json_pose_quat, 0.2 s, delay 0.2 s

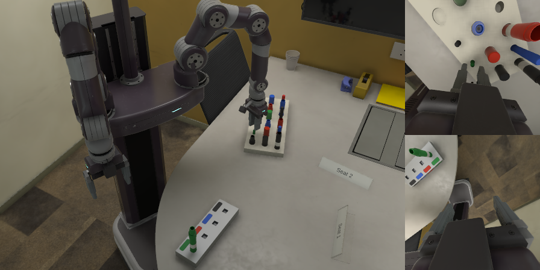R 341 -262 318, 0 0 -100, 0 -100 0, 94. L 131 459 75, 0 0 -100, 100 1 0, 26. Base. Camera 1148 -443 1184, -64 40 -65, 54 84 -1
{"right": {"position": [0.341, -0.262, 0.318], "rotation": [0.001, 1.000, 0.000, 0.000], "gripper": 0.094}, "left": {"position": [0.131, 0.459, 0.075], "rotation": [0.002, -0.704, -0.710, -0.001], "gripper": 0.026}, "base": [0.000, 0.000, 0.000]}

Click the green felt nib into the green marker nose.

{"left": {"position": [0.132, 0.458, 0.074], "rotation": [0.001, -0.704, -0.710, -0.002]}}
